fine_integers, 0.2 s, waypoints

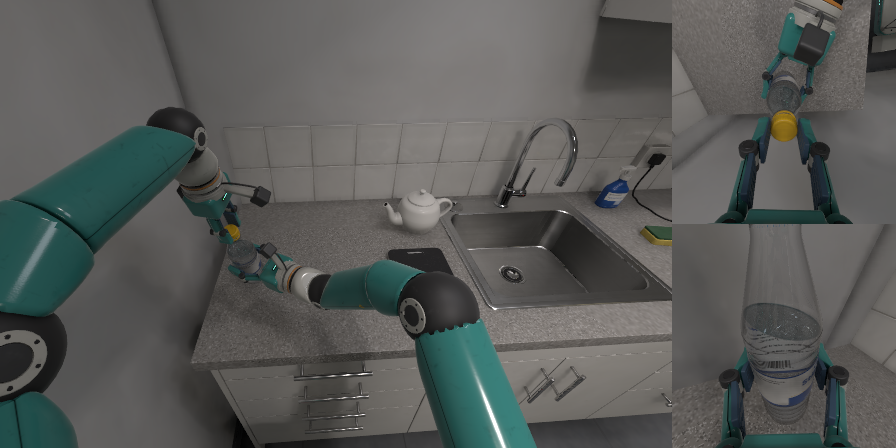R 656 186 1053, 54 84 -8, 82 -51 27, 58. L 610 180 1185, 30 -1 -95, -92 24 -30, 30. Camera 148 -5 1560, 78 -5 -63, -6 -100 0
65598,18597,105279,-16210,-11888,-17364,5754,60970,18027,118465,-17828,22780,-2888,3032

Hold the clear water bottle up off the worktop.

65479,18594,105584,-16091,-11861,-17449,4811,61059,17930,118311,-12591,25580,-2140,10
